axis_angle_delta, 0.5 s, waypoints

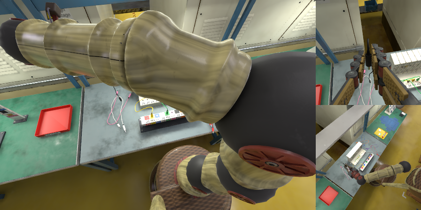R 562 341 608, 82 -11 -56, -14 -99 -1, 12. Base. Camera 41 179 923, 50 -12 -86, -23 -97 0

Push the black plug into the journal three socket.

position: -0.1 5.4 3.9; rotation: -0.06 -0.49 0.87 17.0; gripper: 0.7
base: 0.0 0.0 0.0
